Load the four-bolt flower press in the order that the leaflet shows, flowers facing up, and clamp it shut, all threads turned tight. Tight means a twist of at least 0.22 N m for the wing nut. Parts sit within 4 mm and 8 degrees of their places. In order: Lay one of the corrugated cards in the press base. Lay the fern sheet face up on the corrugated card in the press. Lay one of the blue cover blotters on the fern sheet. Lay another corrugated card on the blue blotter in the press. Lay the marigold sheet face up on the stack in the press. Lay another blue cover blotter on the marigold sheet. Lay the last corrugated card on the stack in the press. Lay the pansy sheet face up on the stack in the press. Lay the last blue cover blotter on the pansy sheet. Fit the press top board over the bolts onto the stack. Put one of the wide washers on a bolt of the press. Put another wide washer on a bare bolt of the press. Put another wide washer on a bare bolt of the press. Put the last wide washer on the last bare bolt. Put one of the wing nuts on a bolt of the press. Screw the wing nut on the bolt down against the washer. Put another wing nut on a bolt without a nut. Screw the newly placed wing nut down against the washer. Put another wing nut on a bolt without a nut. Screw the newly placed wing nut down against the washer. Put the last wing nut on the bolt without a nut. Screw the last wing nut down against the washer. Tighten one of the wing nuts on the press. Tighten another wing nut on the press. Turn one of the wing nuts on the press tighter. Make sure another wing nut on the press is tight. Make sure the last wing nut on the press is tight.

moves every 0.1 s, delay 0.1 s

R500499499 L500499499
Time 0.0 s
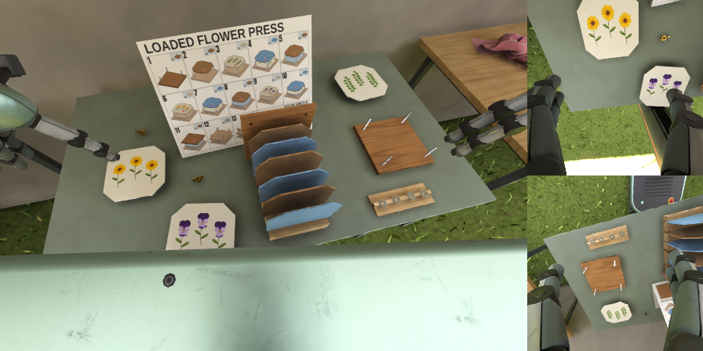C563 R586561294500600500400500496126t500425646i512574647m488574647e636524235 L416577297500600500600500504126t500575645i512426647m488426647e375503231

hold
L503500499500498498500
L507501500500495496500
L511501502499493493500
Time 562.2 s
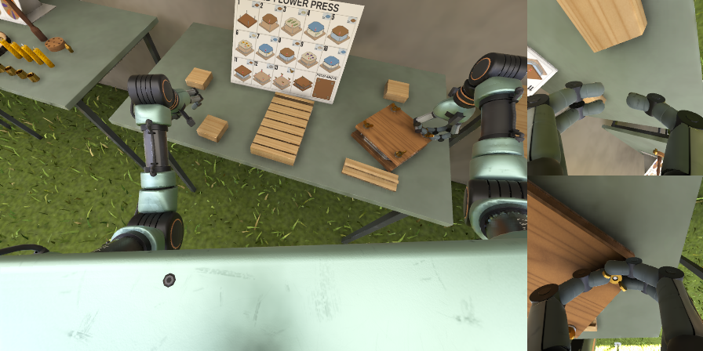C563 R632641357500600500595500469003t500486628i512498627m488515631e611596282 L437633377499582558420534450024t500522629i512480631m488480630e441621273

R500506499499512500500
R500505499499509500500
hold
hold
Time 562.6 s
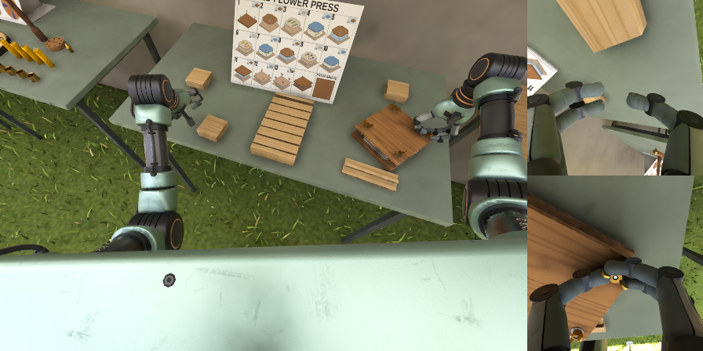C563 R632641357500600500591500458003t500487628i512497627m488516631e611596282 L437633378499582558420534450024t500522629i512480631m488480630e441621273

hold
R501505500500507501500i500501501m500479489
R501505500500511501500
R501505500500509500500
hold
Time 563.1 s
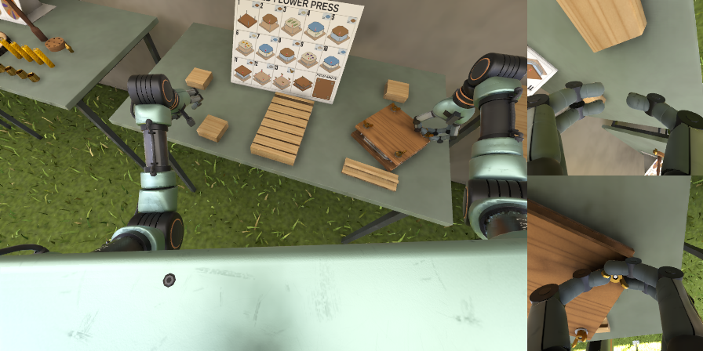C563 R632641357500600500589500454003t500487628i512497626m488516631e611596282 L437633378499582558420534450024t500522629i512480631m488480630e441621273

R501505500
hold
Rt500510495m500483491
R501504500500501501500t500504499i500501501m500494498
R501502500500500501500t500499500i500501500m500500501
R501500500500498500500t500498500i500502500m500501500
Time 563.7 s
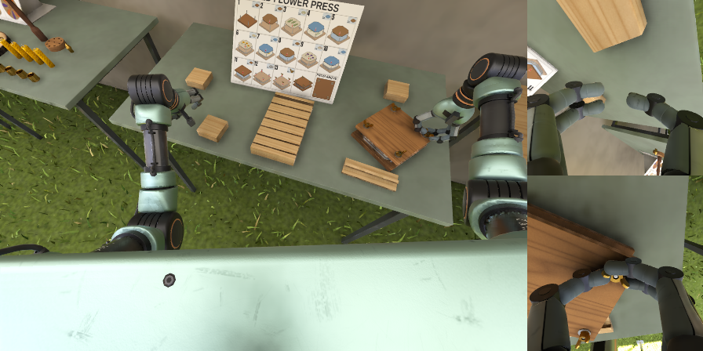C563 R632641357500600500587500451003t500486628i512497626m488517631e611597282 L437633378499582558420534450024t500522629i512480631m488480630e441621273

R501499500500497500500t500497500i500504500m500502500
R501496500500496500500t500496500i500506500m500504500
R501492499500496500500t500493501i500516502m500506500
R500485498501499500500t500493501i500518503
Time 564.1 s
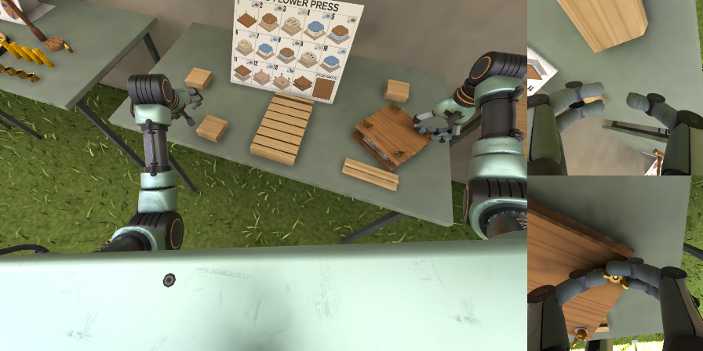C563 R632640357500600500589500455011t500482628i512500626m488520631e610596281 L437633377498582558420534450024t500522629i512480631m488480630e440621272

R498480498501504500500t500494501i500517504
R496483495500517500500t500499501i500509503m500498500
R495490493500527500500t500503500m500495499
R496496495500520500500t500504500m500495500
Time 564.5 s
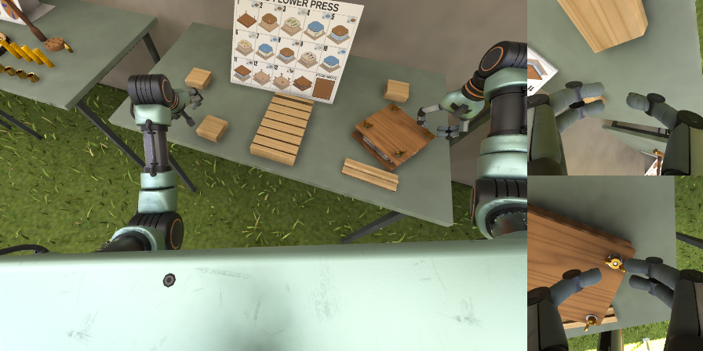C563 R631634356500600500581500441027t500476629i512518630m488523631e612595281 L437633377498582558420534450024t500522629i512480631m488480630e440621272

Rt500503500
hold
R499499499500500500500
R499499499
R499504499
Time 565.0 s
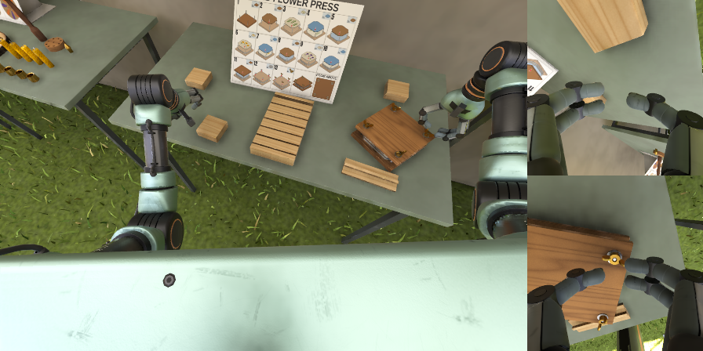C563 R630633355500600500573500432021t500480629i512518630m488519631e613595280 L437633377498582558420534450024t500522629i512480631m488480630e440621272

R499510499500501500500
R499513499
R500511499
R500506499
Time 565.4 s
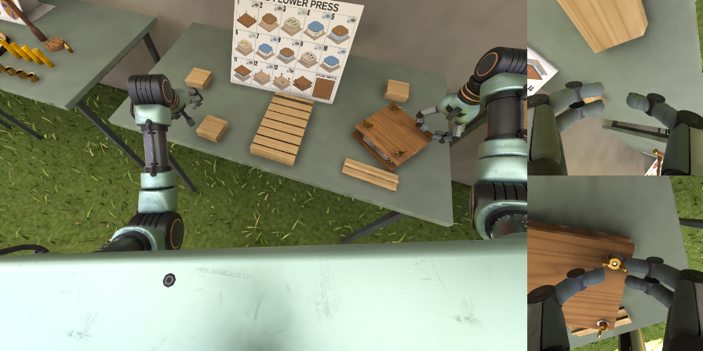C563 R630637355500600500572500431021t500480629i512518630m488518631e612596280 L437633377498582558420534450024t500522629i512480631m488480630e440621272

hold
R499499499
hold
Rt500503500i500496500m500495499
Rt500504500m500495499
Rt500504500i500495500m500495500
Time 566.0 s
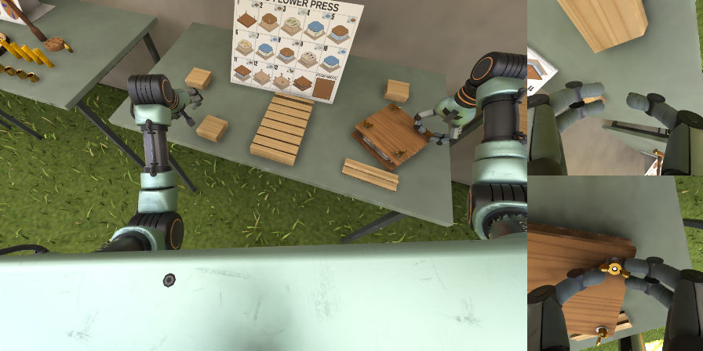C563 R630639355500600500572500431020t500481629i512518630m488518631e611597279 L437633377498582558420534450024t500522629i512480631m488480630e440621272

Rt500504500i500495500m500495500
Rt500503500i500496500m500495500
Rt500503500i500495500m500495500
Rt500504500i500501500m500495500
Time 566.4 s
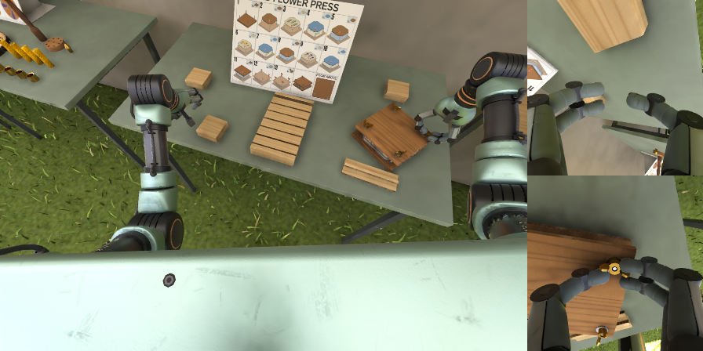C563 R630639355500600500572500431010t500485630i512513630m488512630e611597279 L437633377498582558420534450024t500522629i512480631m488480630e440621272

Rt500499500i500501500m500495500
Rt500500499i500499499m500501500
Rt500505496i500493497m500497497
Rt500512493i500489495m500493495
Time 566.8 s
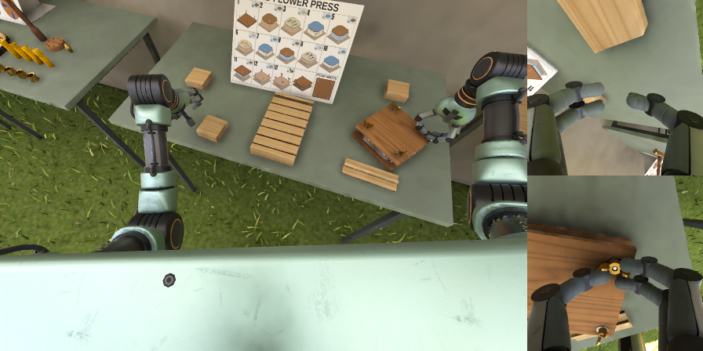C563 R630639355500600500572500431007t500486630i512513631m488507630e612597279 L437633377498582558420534450024t500522629i512480631m488480630e440621272

Rt500512493i500489495m500492495
Rt500509495i500491496m500496498
Ri500490495
Rm500501501
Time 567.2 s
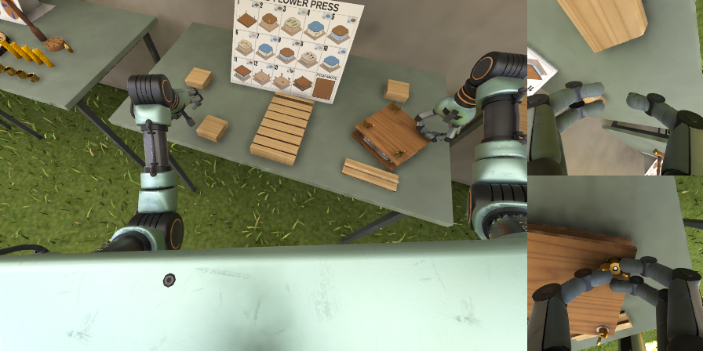C563 R630639355500600500572500431002t500488629i512513631m488501626e611597279 L437633377498582558420534450024t500522629i512480631m488480630e440621272

Ri500489495m500500501
R500500498t500510493i500488494m500499500
Rt500512492i500487493m500497499
Rt500513491i500485492m500496498
Rt500515490i500484491m500496497
hold
Rt500516490i500482491m500496498
Rt500516489
hold
R500501498500502500500
R500502499500505500500
R500503499500506500500
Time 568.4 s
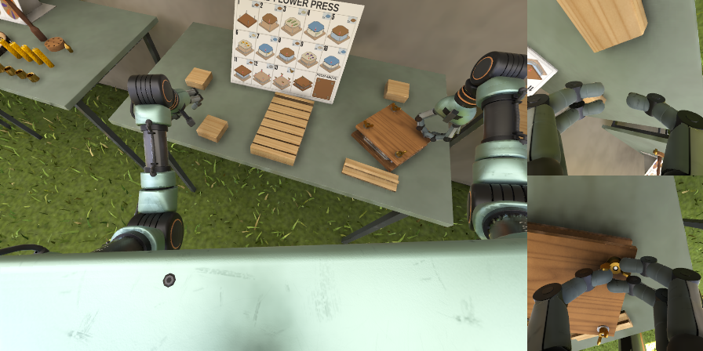C563 R631639355500600500572500430000t500488630i512513631m488498626e612597279 L437633377499582558420534450024t500522629i512480631m488480630e441621272

R500504498500506500500
hold
R500504498
hold
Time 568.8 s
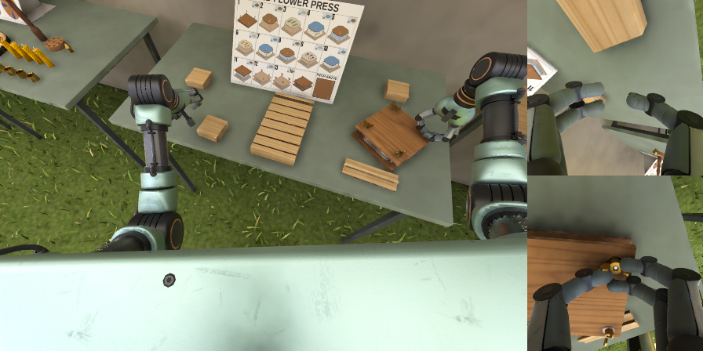C563 R631639356500600501567500426000t500489630i512513632m488498626e612597280 L437633377499582558420534450024t500522629i512480631m488480630e441621273

hold
R500506498499504501500
R500508499499506501500i500481489
hold
R500508498500502500500
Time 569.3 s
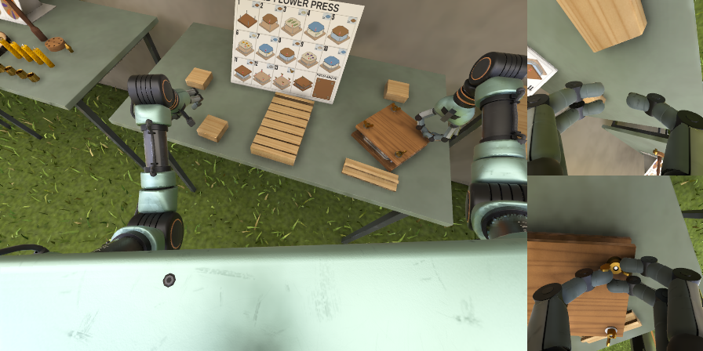C563 R631639356500600500564500423000t500489629i512513631m488498626e611597280 L437633378499582558420534450024t500522629i512480631m488480630e441621273

hold
R500507498499501501500
hold
Rt500515490
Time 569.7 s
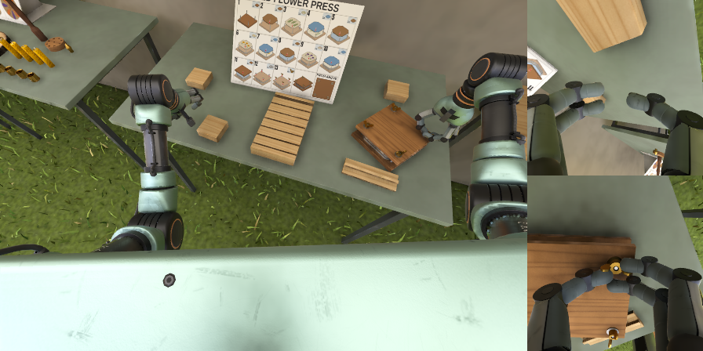C563 R631640356501600501563500422000t500489629i512513631m488498626e612597280 L437633378499582558420534450024t500522629i512480631m488480630e441621273

hold
R500509498499505501500
R500510498499508501500
R500510498499506501500t500516489i500482491
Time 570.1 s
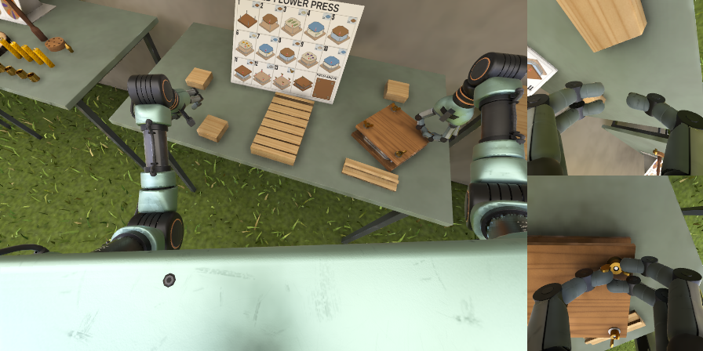C563 R631640356501600500560500420000t500489629i512514631m488498626e612597280 L437633378499582558420534450024t500522629i512480631m488480630e441621273

R500509498499503501500
hold
hold
R500509498500505501500
R500509498500508501500
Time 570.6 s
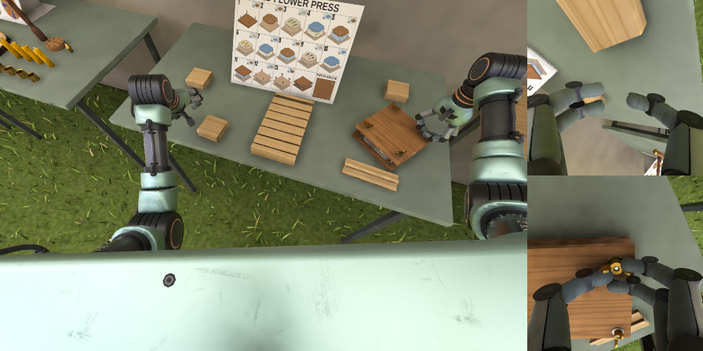C563 R631640356501600500557500418000t500489629i512514631m488498626e611597281 L437633378499582558420534450024t500522629i512480631m488480630e441621273

R501509498499507501500
hold
hold
hold
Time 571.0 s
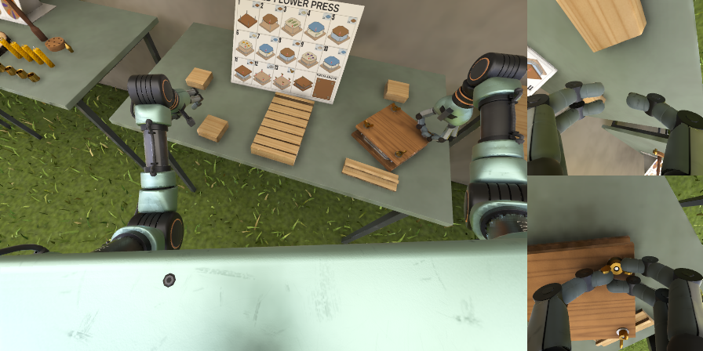C563 R631640357501600501552500415000t500489629i512514631m488498626e611597281 L437633378499582558420534450024t500522629i512480631m488480630e441621273

R500509498499506501500
R500509498499509501500
R500509498499508501500
hold
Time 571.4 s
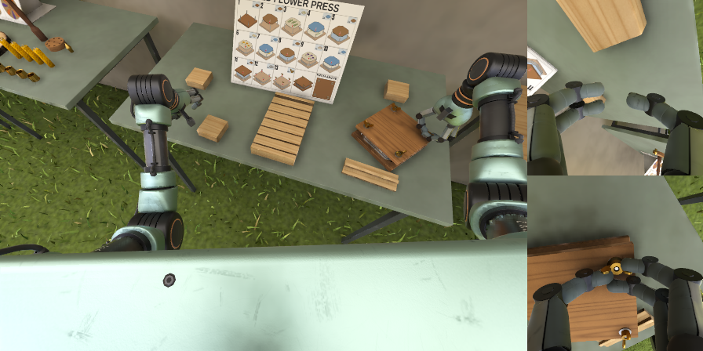C563 R631640357501600501549500413000t500489629i512514631m488498626e611597281 L437633378499582558420534450024t500522629i512480631m488480630e441621273

hold
R500509497499506502500
R500509497499509502500
hold
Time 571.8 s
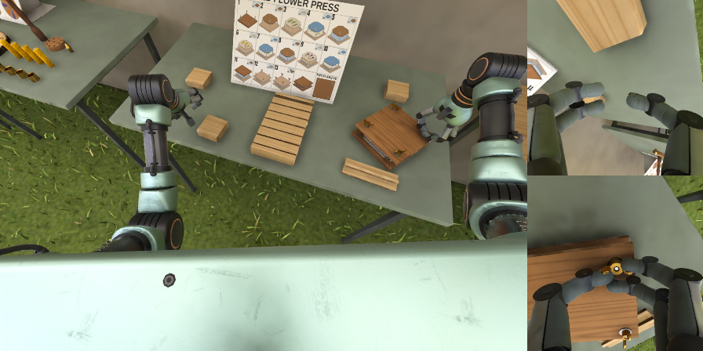C563 R631640357501600501547500412000t500489629i512514631m488498626e611597281 L437633378499582558420534450024t500522629i512480631m488480630e441621273

hold
R500507497499502501500t500512493i500486494
R500505497499499501500t500504498i500495499m500499500
R500503497499497501500t500499500i500501500m500501500
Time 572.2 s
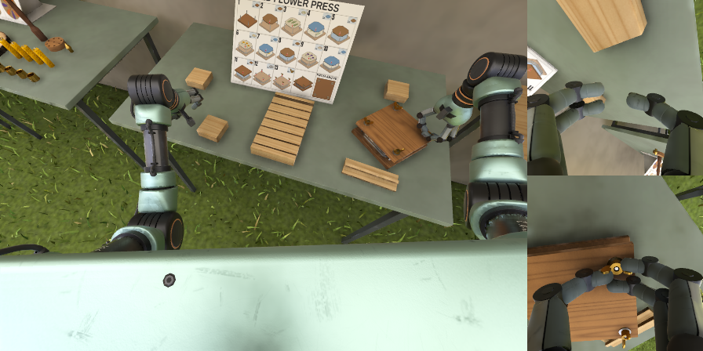C563 R631640357501600501544500410000t500489629i512514631m488498626e611597281 L437633378499582558420534450024t500522629i512480631m488480630e441621273

R500501497500496501500t500498500i500502500m500502500
R500499497500496501500t500496500i500504500m500504500
R500497498500497501500t500495500i500506500m500505500
R500496498t500490502i500511501m500516503
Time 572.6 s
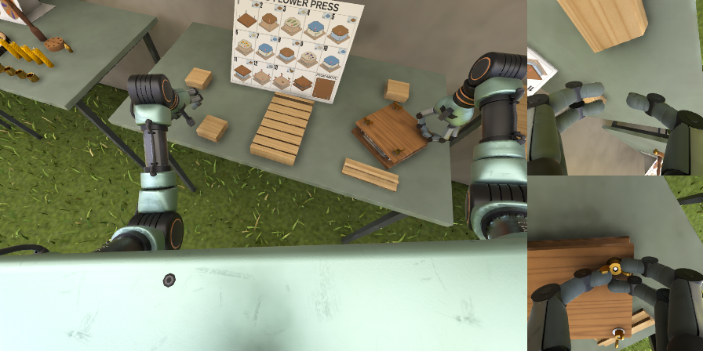C563 R630640356500600500551500414002t500487628i512514630m488499626e611597279 L437633377498582558420534450024t500522629i512480631m488480630e440621272

R499494499500500500500t500490502i500510500m500516503
R499483499500499500500t500492502i500508500m500513504
R499474500500498500500t500495501i500500499m500507502
R499480499t500502500i500495500
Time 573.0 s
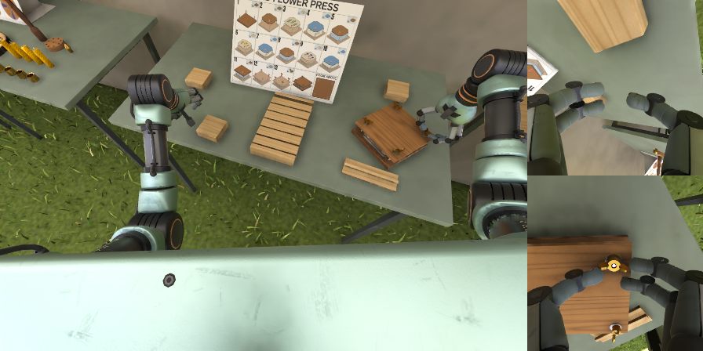C563 R630637355500600500553500415025t500477630i512524631m488515629e612596280 L437633377498582558420534450024t500522629i512480631m488480630e440621272

Rt500504499i500494500m500502501
hold
hold
R499499499t500501500i500499500
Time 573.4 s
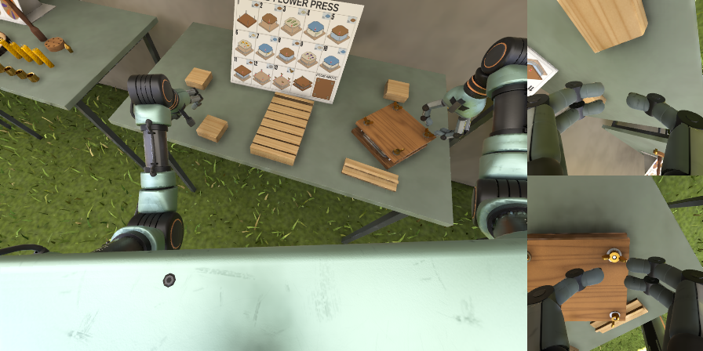C563 R630632355500600500554500416022t500479630i512520631m488518631e612594281 L437633377498582558420534450024t500522629i512480631m488480630e440621272

R499498499 L499499499
R499495499e499496502 L499496499e500496501
R499489499e499490501 L499489499e500489501
R499481499e499483501 L499482499e500482501
R499476498e499479502 L499476499e500479502
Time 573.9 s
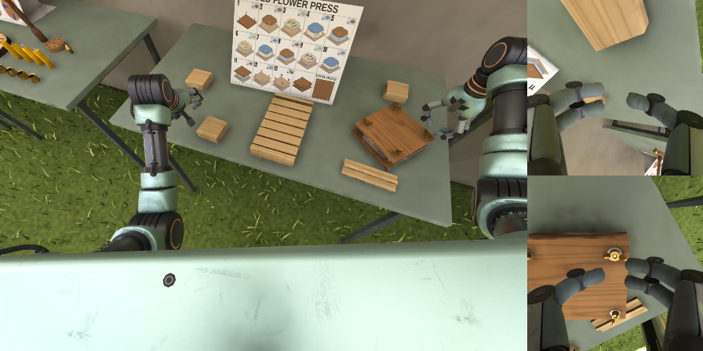C563 R630632355500600500554500416021t500480630i512519631m488518631e612594281 L437633377498582558420534450024t500522629i512480631m488480630e440621272

R499473498e499478502 L499473499e500478503
R499475499e499479503 L499475499e500479503
R499478500e499479502 L499479499e500479501
R499479499e499480502 L499481499e500479500
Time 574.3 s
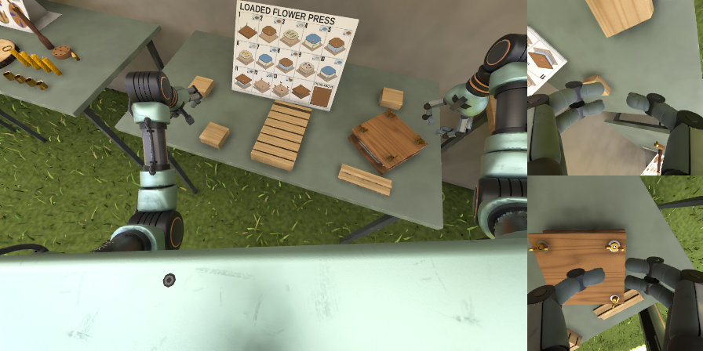C563 R630630355500600500554500416021t500480630i512519631m488518631e613594281 L437631377498582558420534450024t500522629i512480631m488480630e440621273

R499478498e499479501 L499479499e500479500
R499478498e499479501 L499479499e500479500
R499479499e498480502 L499480498e500479500
R499478499e498480502 L499479498e500479501
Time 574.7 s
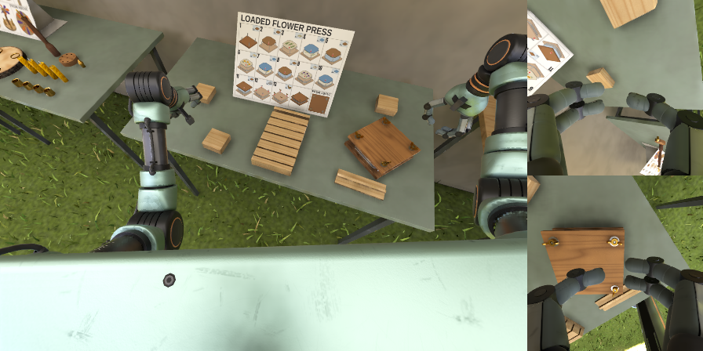C563 R630630355500600500554500416021t500480630i512519631m488518631e613594281 L437631377498582558420534450024t500522629i512480631m488480630e440621273

R499478499e499479502 L499478499e500479501
R499480499e499480501 L499480499e500479501
R499484499e498481501 L499484499e500480499
R499490498e498488501 L499491499e500486499
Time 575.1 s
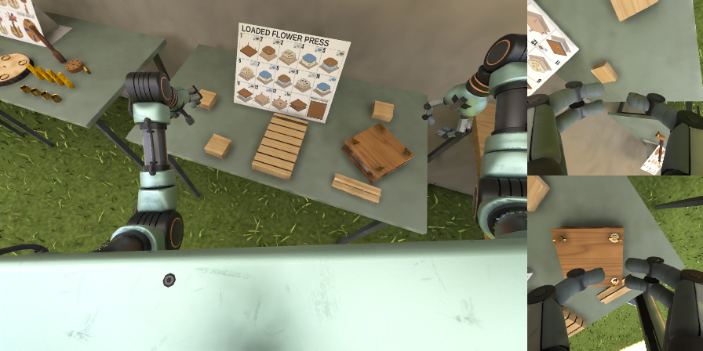C563 R630630356500600500554500416021t500480630i512519631m488518631e613594281 L437631377498582558420534450024t500522629i512480631m488480630e440621273

hold
hold
hold
hold
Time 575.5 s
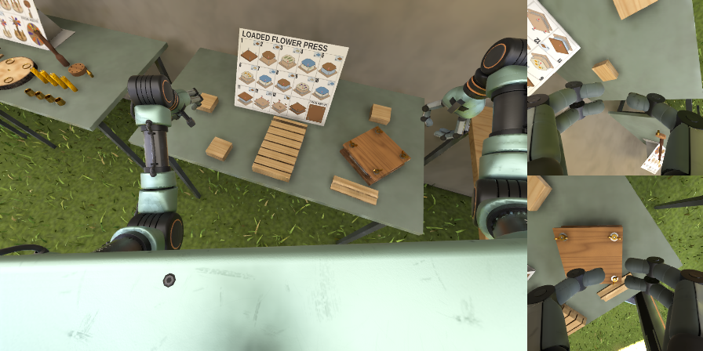C563 R630632355500600500554500416021t500480630i512519631m488518631e612594281 L437633377498582558420534450024t500522629i512480631m488480630e440621272

hold
R482511504500480500500
R465524509500460500500
R456530512500453500500
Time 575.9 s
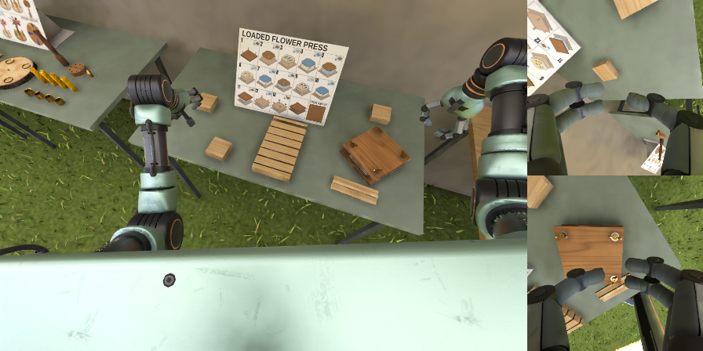C563 R628634356500600500563500422021t500480630i512519631m488518631e611596281 L437633377498582558420534450024t500522629i512480631m488480630e440621272

R457529512501453500500
R458529512501452500500
R459529511501452500500
R460529511500453500500
